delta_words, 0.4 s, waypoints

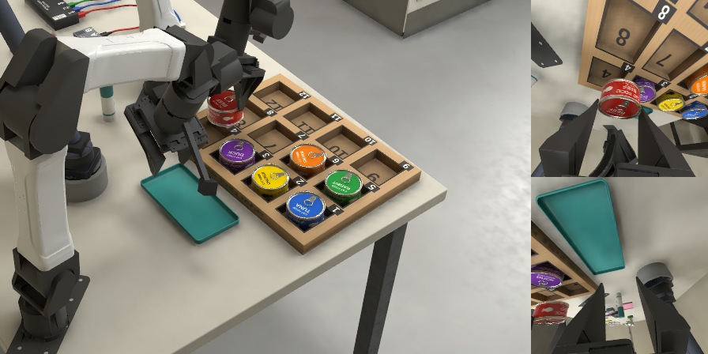R -121 885 993, -34 87 36, -78 -5 -63, 52. L -32 875 1168, -25 90 -37, 82 -1 -57, 65. Camera 981, 3 67 74, 100 -4 0

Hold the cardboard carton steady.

R right 3 down 2 away 11 tipaway 0 L right 75 tipaway 3 ccw 19 tipleft 5 close 10
